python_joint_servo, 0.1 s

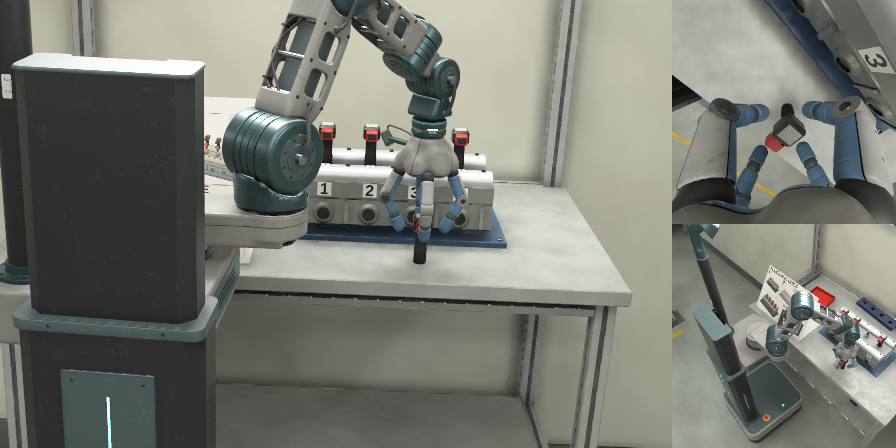R joints 85 -44 18 114 0 47 45, 341 -396 79, 0 0 -100, 7 -100 0, 59, tips 0 -40 157, 45 0 157, 0 38 157, -47 0 157. Torso joints 578. Base. Camera -1333 -370 660, 94 7 -33, 9 -100 4
arm.servo_j([1.487, -0.776, 0.318, 1.994, 0.001, 0.828, 0.790])
arm.gripper.move(0.059)
arm.move_thumb(0.000, -0.040, 0.157)
arm.move_index(0.045, 0.000, 0.157)
arm.move_middle(0.000, 0.038, 0.157)
arm.move_ring(-0.047, 0.000, 0.157)
torso.move(0.578)
base.move(0.000, 0.000, 0.000)

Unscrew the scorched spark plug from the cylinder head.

arm.gripper.move(0.067)
arm.move_thumb(0.000, -0.043, 0.157)
arm.move_index(0.043, 0.000, 0.157)
arm.move_middle(0.000, 0.042, 0.157)
arm.move_ring(-0.044, 0.000, 0.157)
